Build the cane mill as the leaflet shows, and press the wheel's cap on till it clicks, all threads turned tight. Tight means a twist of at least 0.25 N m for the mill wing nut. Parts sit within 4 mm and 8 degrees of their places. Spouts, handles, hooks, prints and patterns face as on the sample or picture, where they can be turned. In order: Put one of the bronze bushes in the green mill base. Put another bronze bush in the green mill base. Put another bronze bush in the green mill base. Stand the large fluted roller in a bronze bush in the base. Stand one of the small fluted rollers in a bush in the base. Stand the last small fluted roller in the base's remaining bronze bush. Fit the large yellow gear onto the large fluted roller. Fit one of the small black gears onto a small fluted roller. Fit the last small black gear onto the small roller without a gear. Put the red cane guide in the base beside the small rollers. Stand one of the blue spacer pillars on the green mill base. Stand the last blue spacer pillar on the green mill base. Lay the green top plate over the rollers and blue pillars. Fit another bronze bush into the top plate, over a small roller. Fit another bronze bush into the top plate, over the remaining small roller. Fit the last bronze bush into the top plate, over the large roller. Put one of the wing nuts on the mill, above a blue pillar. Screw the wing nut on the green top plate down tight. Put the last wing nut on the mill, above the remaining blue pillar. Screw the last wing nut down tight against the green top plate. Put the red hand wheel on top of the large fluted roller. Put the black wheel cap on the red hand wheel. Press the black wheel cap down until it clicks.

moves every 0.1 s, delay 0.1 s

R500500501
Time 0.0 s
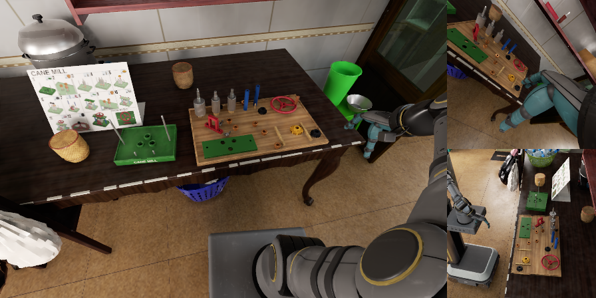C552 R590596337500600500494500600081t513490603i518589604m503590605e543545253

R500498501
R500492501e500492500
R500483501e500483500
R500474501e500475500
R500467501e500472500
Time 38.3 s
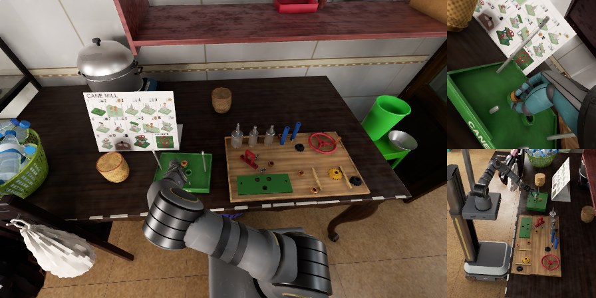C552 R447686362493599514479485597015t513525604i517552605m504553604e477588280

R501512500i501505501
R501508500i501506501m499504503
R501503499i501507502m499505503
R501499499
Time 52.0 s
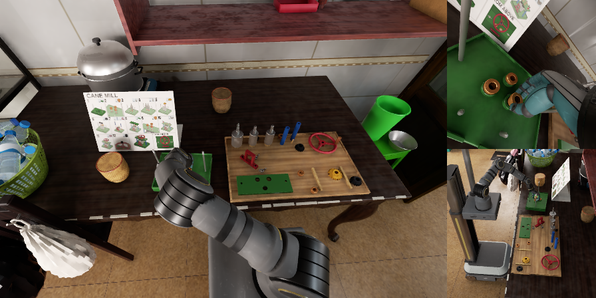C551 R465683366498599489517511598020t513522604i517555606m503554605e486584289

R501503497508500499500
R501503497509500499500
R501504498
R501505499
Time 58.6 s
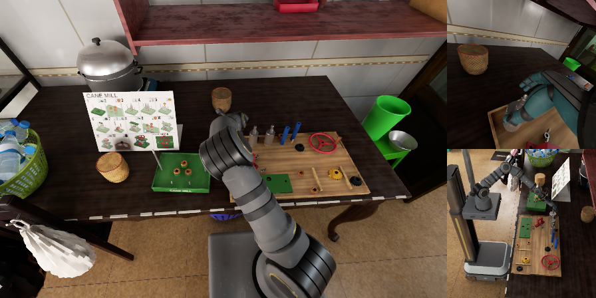C552 R515663409469587537576500564065t513500605i518578605m503578605e501579309

R507518496
R503509498500501501500
hold
hold
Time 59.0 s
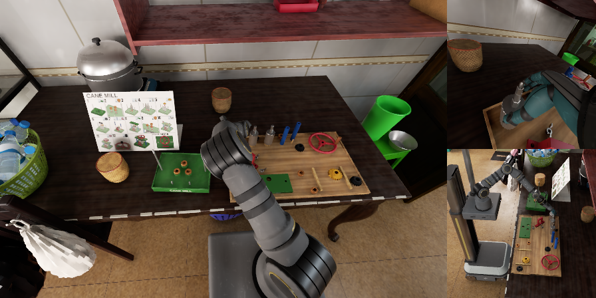C552 R517668408469587539578500563065t513500605i518578605m503578605e501581310

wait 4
R500503500500501500500
R500507501501503500500
R500512501
R500516501500503500500
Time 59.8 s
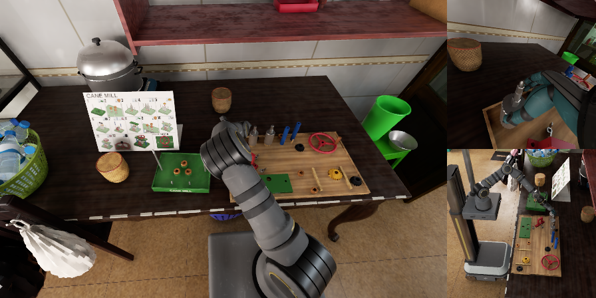C552 R517669408469587539578500562065t513500605i518578605m503578605e500582310

R500518501
R500519500500501500500
R501516500
R501513500
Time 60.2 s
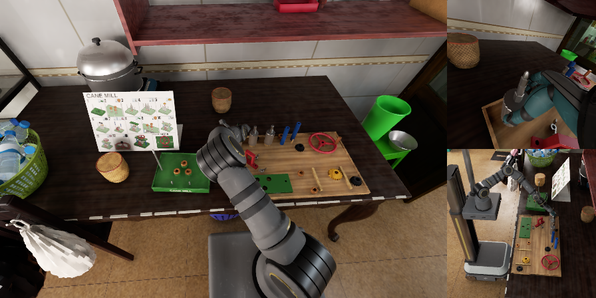C552 R517674408470587540580500560065t513500605i518578605m503578605e498587311

hold
hold
hold
hold
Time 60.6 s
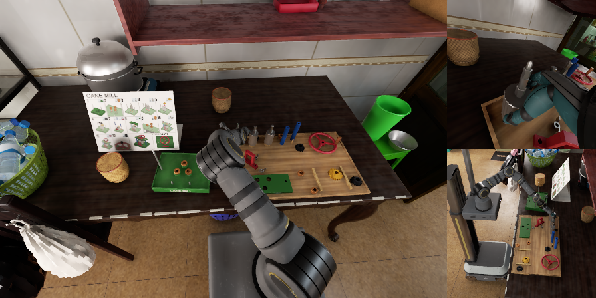C552 R517678408470586541580500560065t513500605i518578605m503578605e498590312

Rt500505500i500495500m500495500
hold
Ri500495500m500495500
Rt500504500i500495500m500495500
Rt500505500i500495500m500495500
Ri501500500m500495500
Rt500501500i500499500m500499500
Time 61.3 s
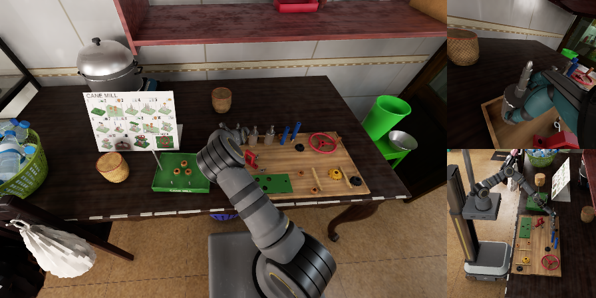C552 R517678408470586541580500560052t513506605i518571605m503571605e498590312

Rt500513499i500492499m500496499
Rt501526496i499482498m500492498
Rt502535492i499477496m500488497
hold
Rt503535491i499476495m501486497
hold
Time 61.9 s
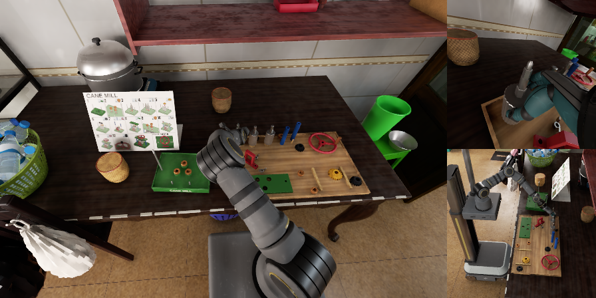C552 R517678408470586540580500560048t513509605i518570605m503570605e498590312

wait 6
R500500499
hold
hold
R500497499
R500493500
R501486500
R500479500
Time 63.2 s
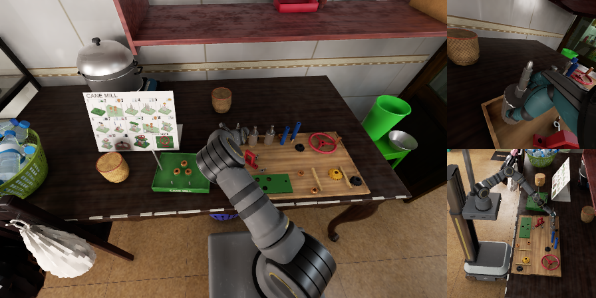C552 R516677408470587540580500560048t512509605i518570605m503570605e498589311

R494474497
R484474493500499500500
R469475486
R455478480500498500500
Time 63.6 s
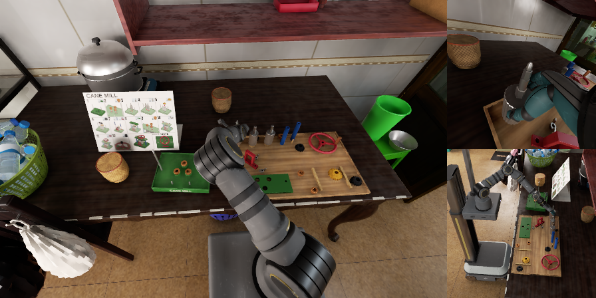C552 R514671407470587540580500560048t511509605i518570605m503570605e497585309

R445482475500498500500
R439485473500497501500
R438488470500497500500t506535490
R438489469500497500500
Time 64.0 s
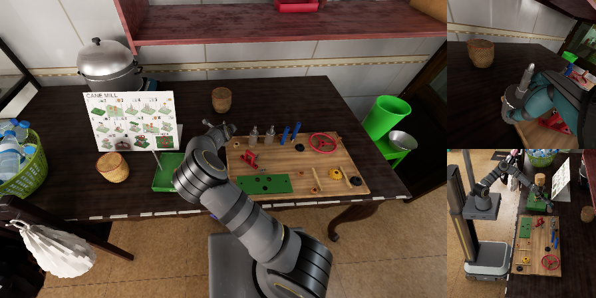C552 R499664399469587539578500563048t511509605i518570605m503570605e489584294

R439491467501497500500
R439492465
R440495463500497500500
R442496463500497500500
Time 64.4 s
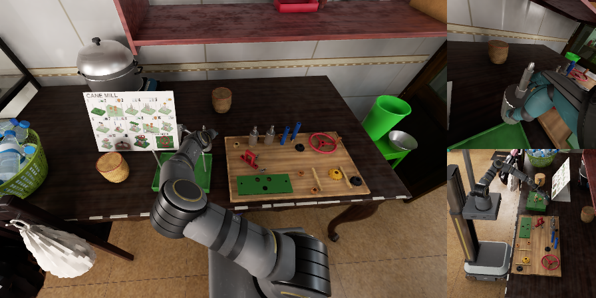C551 R479662389468586539576499565048t513509605i518570605m503570605e481589279

R449500465500497500500
R458503470
R472506479
R485506488
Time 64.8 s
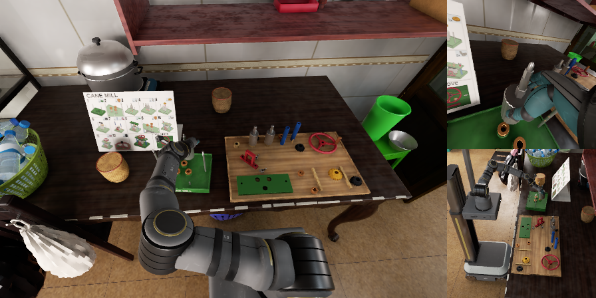C551 R463662378467587538574499567048t513509605i518570605m503570605e479593271

R495504495
hold
R501498499500499501500
hold
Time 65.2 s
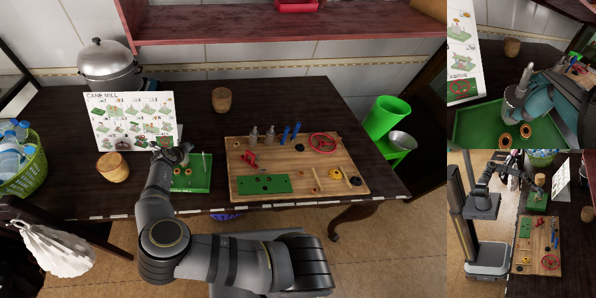C551 R459665375467587537574499567048t513509605i518570605m503570605e478596269

hold
hold
hold
hold
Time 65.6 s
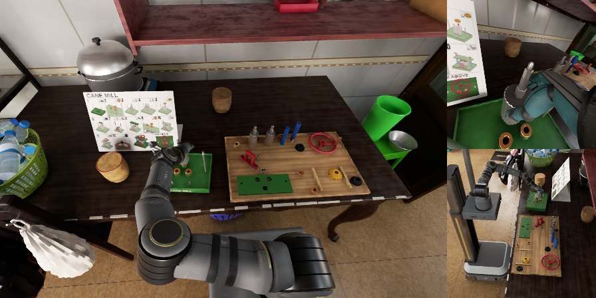C551 R459665375466586537573500568048t513509605i518570605m503570605e478596269

hold
hold
hold
R501498500499500499500
R501499501
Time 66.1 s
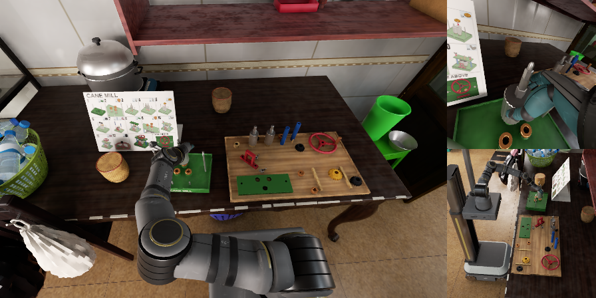C551 R459665375466586537573500568048t513509605i518570605m503570605e478596269

R501501501498499498500
R501502501
R500503500
R501504500
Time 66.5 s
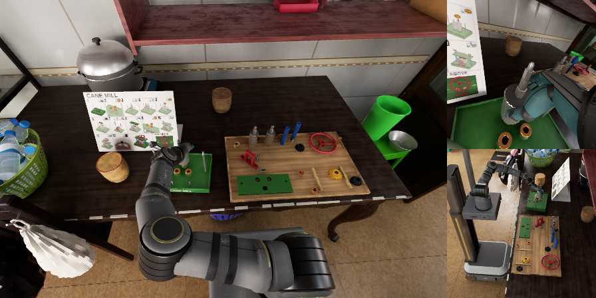C551 R459666376467588535573500569048t513509605i518570605m503570605e478596270

R501504500
R502504500
R501504500
R501504500
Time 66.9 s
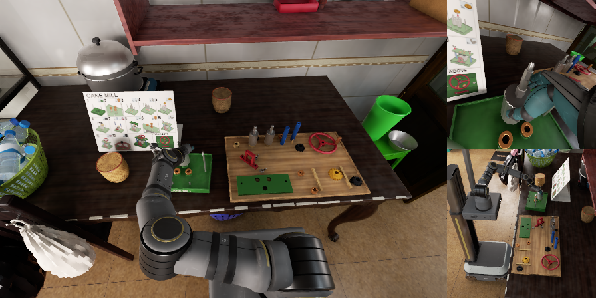C551 R459668376467588535573500569048t513509605i518570605m503570605e478597270

R501504500
R501504499
R501503499
R501502499
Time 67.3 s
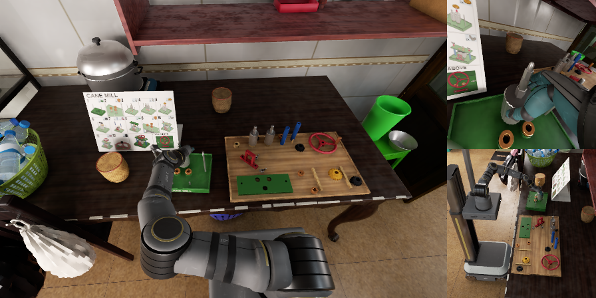C551 R459671376467588535573500569048t513509605i518570605m503570605e477599271

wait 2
R501502500t502527494i499481497m500490498
R501501500t500509500i499494500m500497500
R501500500t500499500i500501500m500501500
Rt500499500i500501500
R501499500t500499500i500502500m500502500
R501498500t500498500i500502500m500502500
R501494500t500494499i500505500m500506500
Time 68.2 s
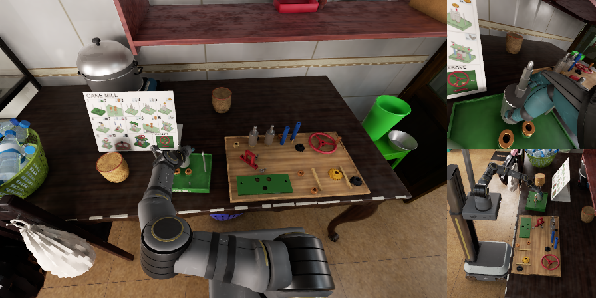C551 R459671376467588535573500569053t514506605i518572605m503572605e477599271

R501488500t499494499i500507500m500507500
R501477501t499496500i500504500m500504500
R501466501t499499500i499500500m501500500
R501458501t499501500i500497500m500498500
